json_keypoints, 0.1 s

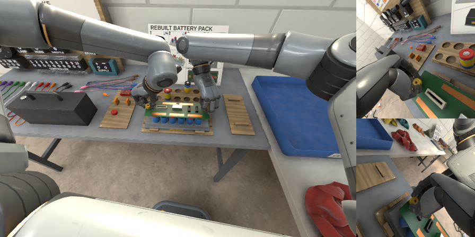R 510 -48 105, -1 0 -100, -87 -49 0, 16, tips 17 32 123, 25 64 124, 6 64 124, -13 41 65. L 484 194 105, -1 0 -100, -35 -94 0, 15, tips 17 -31 123, 25 -63 125, 6 -62 124, -14 -43 56. Base. Head 9 52. Camera 126 12 496, 61 10 -78, 16 -99 0
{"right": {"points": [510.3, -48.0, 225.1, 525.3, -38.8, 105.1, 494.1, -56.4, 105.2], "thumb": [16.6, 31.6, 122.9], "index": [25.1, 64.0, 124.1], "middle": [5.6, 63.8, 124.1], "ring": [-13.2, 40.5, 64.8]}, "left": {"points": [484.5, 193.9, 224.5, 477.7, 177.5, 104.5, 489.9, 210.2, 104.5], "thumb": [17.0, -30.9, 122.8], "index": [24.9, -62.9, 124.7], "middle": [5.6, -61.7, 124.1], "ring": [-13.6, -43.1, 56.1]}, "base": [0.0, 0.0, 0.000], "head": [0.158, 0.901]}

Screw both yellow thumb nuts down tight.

{"right": {"points": [509.3, -48.2, 226.2, 518.7, -44.4, 106.2, 498.9, -50.8, 106.3], "thumb": [22.8, 69.9, 103.1], "index": [23.1, 42.0, 116.1], "middle": [5.6, 44.3, 114.5], "ring": [-13.2, 40.5, 61.7]}, "left": {"points": [483.5, 195.7, 225.3, 478.2, 185.8, 105.4, 487.6, 203.8, 105.2], "thumb": [18.3, -69.0, 103.3], "index": [22.9, -40.6, 115.6], "middle": [5.6, -43.6, 114.5], "ring": [-13.5, -43.1, 56.0]}}
